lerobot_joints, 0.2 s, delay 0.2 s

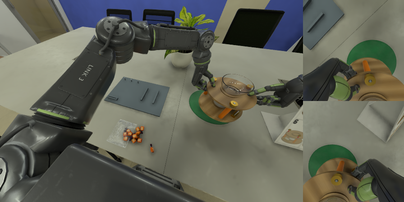R joints 100 56 -93 75 -67 89 -68, 532 -288 177, 3 85 -53, -3 -53 -85, 5, tips 15 38 124, 23 59 126, 5 57 125, -10 43 56, -22 42 51. L joints 109 3 -111 63 131 -66 137, 540 -120 175, -4 -85 -52, -1 -52 85, 6, tips 16 -36 124, 25 -57 126, 7 -57 125, -10 -43 56, -22 -42 51. Torso joints 297. Base. Head 20 50. Camera 95 23 511, 60 22 -77, 34 -94 0
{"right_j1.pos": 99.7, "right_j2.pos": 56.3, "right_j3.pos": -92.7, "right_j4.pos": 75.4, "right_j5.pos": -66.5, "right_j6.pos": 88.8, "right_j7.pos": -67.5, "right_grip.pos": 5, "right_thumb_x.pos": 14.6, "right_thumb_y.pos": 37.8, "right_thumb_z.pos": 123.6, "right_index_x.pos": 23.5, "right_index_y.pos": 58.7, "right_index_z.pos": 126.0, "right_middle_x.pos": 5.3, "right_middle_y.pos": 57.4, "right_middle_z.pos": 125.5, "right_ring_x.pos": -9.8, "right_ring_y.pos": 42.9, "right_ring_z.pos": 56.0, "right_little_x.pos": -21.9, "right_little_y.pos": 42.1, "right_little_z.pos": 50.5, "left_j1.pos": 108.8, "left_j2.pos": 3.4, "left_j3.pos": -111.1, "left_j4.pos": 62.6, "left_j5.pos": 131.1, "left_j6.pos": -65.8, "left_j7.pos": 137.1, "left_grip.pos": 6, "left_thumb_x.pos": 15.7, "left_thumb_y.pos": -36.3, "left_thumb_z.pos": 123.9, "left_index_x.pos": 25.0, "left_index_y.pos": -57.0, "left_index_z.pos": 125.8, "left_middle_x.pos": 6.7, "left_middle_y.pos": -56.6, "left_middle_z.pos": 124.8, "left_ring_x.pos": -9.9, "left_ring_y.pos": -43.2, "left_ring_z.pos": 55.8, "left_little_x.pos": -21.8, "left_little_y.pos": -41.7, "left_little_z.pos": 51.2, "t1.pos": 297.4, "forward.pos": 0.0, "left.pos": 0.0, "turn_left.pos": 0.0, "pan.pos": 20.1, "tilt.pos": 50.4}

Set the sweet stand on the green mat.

{"right_j1.pos": 95.7, "right_j2.pos": 50.2, "right_j3.pos": -93.0, "right_j4.pos": 66.1, "right_j5.pos": -67.6, "right_j6.pos": 86.4, "right_j7.pos": -72.5, "right_grip.pos": 0, "right_thumb_x.pos": 17.6, "right_thumb_y.pos": 53.8, "right_thumb_z.pos": 117.6, "right_index_x.pos": 22.2, "right_index_y.pos": 47.6, "right_index_z.pos": 122.3, "right_middle_x.pos": 4.8, "right_middle_y.pos": 43.5, "right_middle_z.pos": 117.6, "right_ring_x.pos": -9.9, "right_ring_y.pos": 43.2, "right_ring_z.pos": 56.0, "right_little_x.pos": -21.2, "right_little_y.pos": 41.3, "right_little_z.pos": 50.9, "left_j1.pos": 103.4, "left_j2.pos": 0.7, "left_j3.pos": -111.4, "left_j4.pos": 53.6, "left_j5.pos": 129.5, "left_j6.pos": -66.8, "left_j7.pos": 132.2, "left_grip.pos": 0, "left_thumb_x.pos": 17.1, "left_thumb_y.pos": -52.4, "left_thumb_z.pos": 117.9, "left_index_x.pos": 22.4, "left_index_y.pos": -46.1, "left_index_z.pos": 121.9, "left_middle_x.pos": 5.5, "left_middle_y.pos": -44.0, "left_middle_z.pos": 117.4, "left_ring_x.pos": -10.1, "left_ring_y.pos": -43.5, "left_ring_z.pos": 55.6, "left_little_x.pos": -21.1, "left_little_y.pos": -40.9, "left_little_z.pos": 52.0, "t1.pos": 297.6, "forward.pos": 0.0, "left.pos": 0.0, "turn_left.pos": 0.0, "pan.pos": 20.1, "tilt.pos": 50.3}
